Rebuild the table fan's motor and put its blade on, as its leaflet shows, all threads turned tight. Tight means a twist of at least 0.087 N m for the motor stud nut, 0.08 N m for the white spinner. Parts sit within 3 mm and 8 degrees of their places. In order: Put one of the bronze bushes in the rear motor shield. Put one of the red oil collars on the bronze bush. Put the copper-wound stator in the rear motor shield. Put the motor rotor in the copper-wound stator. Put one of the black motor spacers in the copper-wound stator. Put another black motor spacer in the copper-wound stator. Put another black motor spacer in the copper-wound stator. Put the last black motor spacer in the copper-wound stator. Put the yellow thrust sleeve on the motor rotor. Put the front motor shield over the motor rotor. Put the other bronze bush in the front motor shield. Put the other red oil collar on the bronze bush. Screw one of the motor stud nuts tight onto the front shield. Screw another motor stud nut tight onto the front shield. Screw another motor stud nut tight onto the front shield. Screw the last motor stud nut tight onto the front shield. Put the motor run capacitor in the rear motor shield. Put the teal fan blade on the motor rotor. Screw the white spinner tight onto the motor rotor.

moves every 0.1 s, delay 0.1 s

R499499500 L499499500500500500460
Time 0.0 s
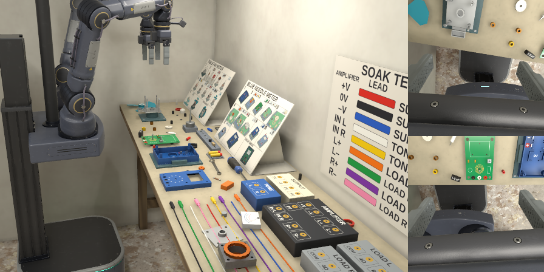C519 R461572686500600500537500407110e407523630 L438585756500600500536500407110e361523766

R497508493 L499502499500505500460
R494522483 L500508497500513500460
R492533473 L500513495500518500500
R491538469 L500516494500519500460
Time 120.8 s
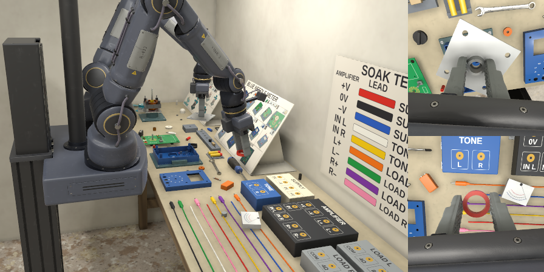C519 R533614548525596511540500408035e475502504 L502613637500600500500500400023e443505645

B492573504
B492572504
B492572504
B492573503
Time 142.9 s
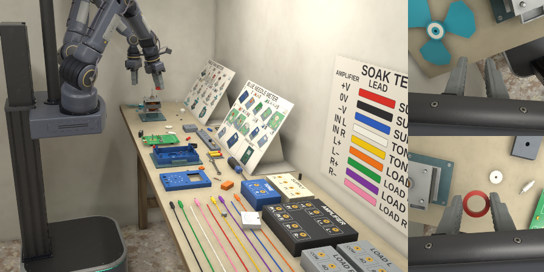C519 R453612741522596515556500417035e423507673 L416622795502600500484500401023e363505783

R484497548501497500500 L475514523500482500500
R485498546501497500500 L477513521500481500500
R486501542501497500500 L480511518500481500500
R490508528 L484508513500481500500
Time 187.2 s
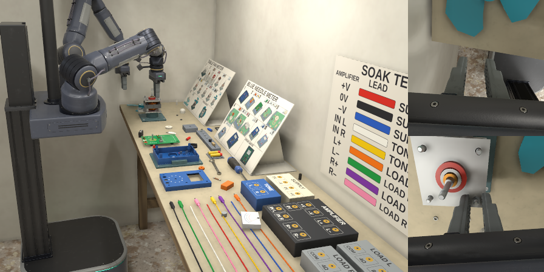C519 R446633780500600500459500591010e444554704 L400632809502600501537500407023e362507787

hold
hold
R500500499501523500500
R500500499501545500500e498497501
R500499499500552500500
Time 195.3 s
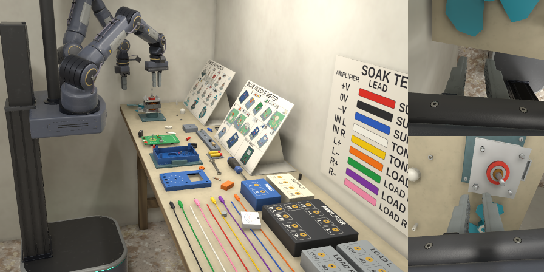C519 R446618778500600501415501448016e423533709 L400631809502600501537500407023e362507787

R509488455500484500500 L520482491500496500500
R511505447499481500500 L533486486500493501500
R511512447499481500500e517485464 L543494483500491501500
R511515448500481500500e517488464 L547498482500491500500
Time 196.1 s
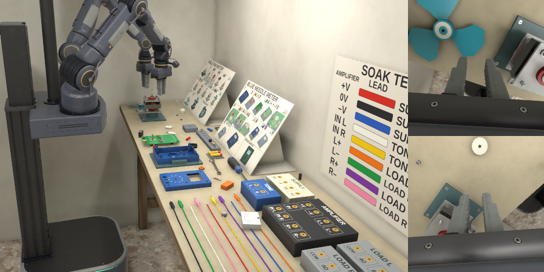C519 R456621737500600501453501412016e433516679 L432626798500600501557500418023e379510783

R511515446499481500500 L548498481500491500500
R511514447500482500500 L547498481500491500500
R511514448500481500500 L547499481500491500500
R510514450499481500500 L546501482500491500500
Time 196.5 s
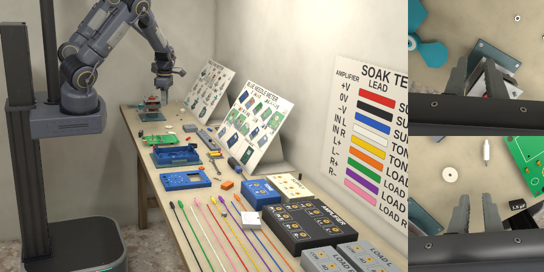C519 R462628714500600501480501402016e437514665 L454626790500600500568500427023e393515780

R510513451499481500500 L545504483500490499500
R508510460500481500500e508505472 L535513486500491499500
R505507472500482500500e507505478 L524522490500492500500
R502503486500489500500 L513530495
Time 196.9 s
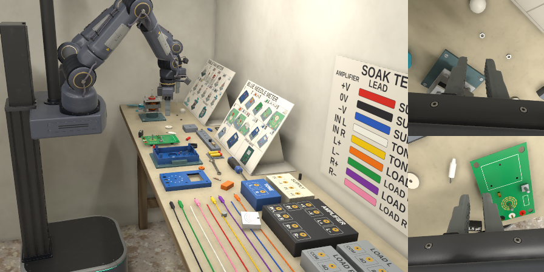C519 R467633695500600501508501400016e441515652 L471630784500600500577501437023e406524774

R500501496 L505533498
L500529500500500499500
R499499500 L499523500
L499513500
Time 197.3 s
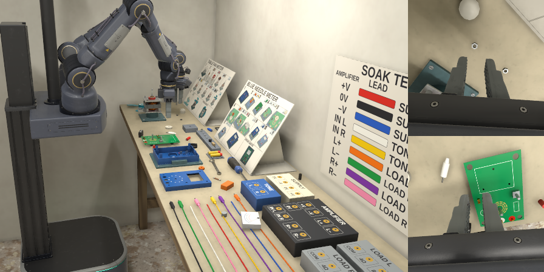C519 R467634693500600501515501401016e442515649 L474643783500600500579500439023e414533774

L499504500
hold
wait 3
R499500501 L499499500
L499499501
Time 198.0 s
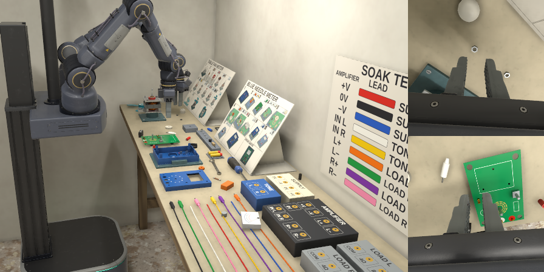C519 R467634693500600500515500401016e442515649 L474645783500600500579500439023e415535774

hold
hold
hold
L498510500500499500500
L498520500500498500500
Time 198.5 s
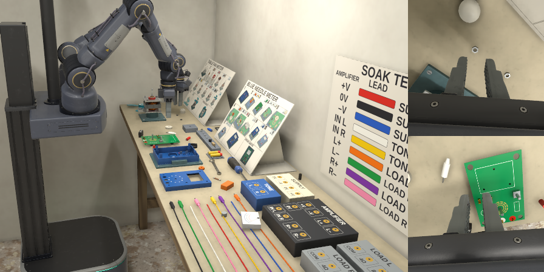C519 R467634694500600500515500401016e442515649 L474645784500600500579500439023e415535774

L498524500
L499522500500499500500
L498519500500499500500
L499514500
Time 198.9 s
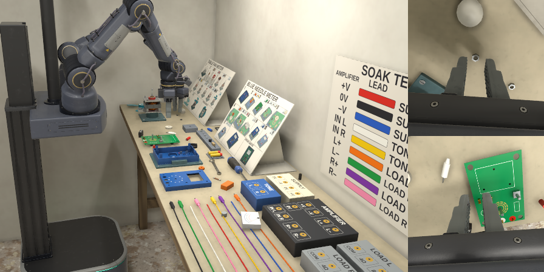C519 R467634694500600500515500401016e442515649 L474655784500600500580500440023e418541775

L499507500
hold
hold
L499499500500500500477
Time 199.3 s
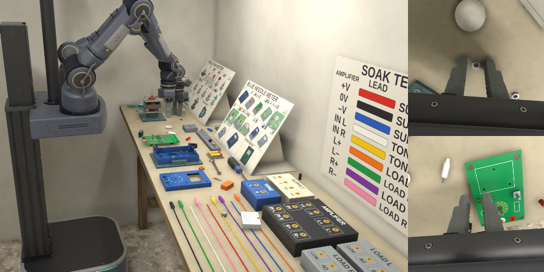C519 R467634694500600500515500401016e442515649 L473659784500600500581500441023e420544775

hold
hold
hold
hold
hold
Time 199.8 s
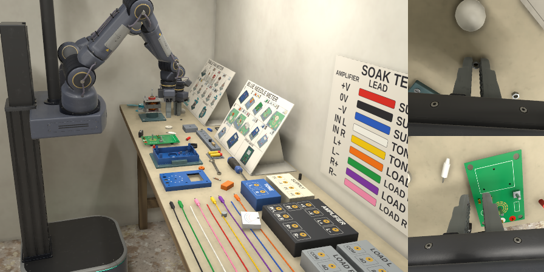C519 R467634694500600500515500401016e442515649 L473659784500600500581500441009e420544775

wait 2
L500482500
L499464500
R498499500 L497453500
L493450501500502500500
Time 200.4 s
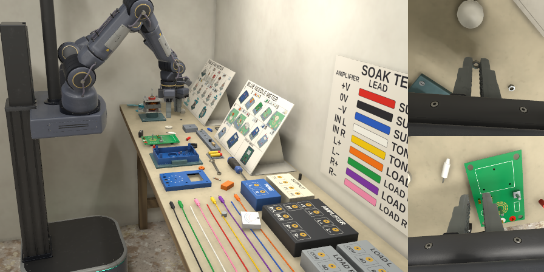C519 R467634694500600500515500401016e442515649 L474652784500600500581500441009e417539775

L485455504500509500500
L476460508500515500500
L466469511500518500500
L461476513500518500500
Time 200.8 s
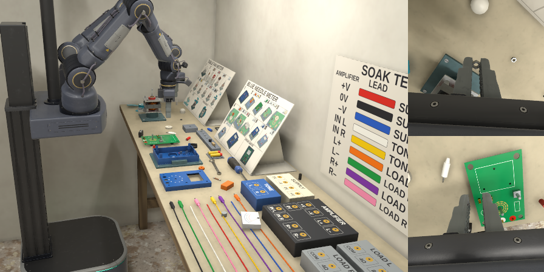C519 R467634694500600500515501401016e442515649 L467632786500600500573500431009e406524776

L460479514500518501500
L463483512500517501500
L473496508500513501500
L484508505500508500500
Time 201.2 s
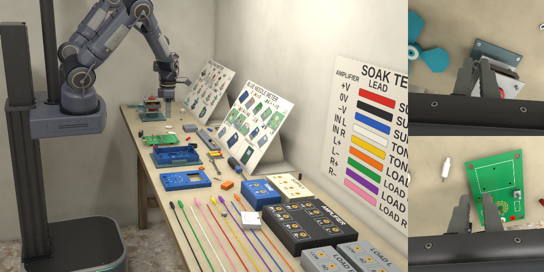C519 R467634694500600500515500401016e442515649 L451623791500600500552500414009e391514780

L493509502
L498503500500501500500
hold
hold
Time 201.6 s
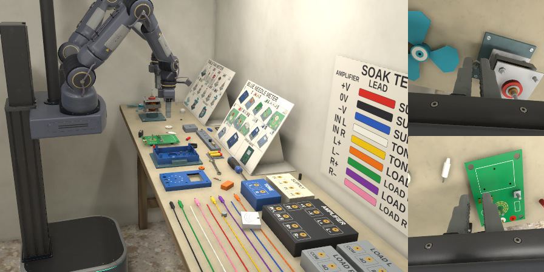C519 R467634694500600500515500401016e442515649 L447626792500600500545500411009e389514782

B500499500
B501491497
B503476491
B505461485
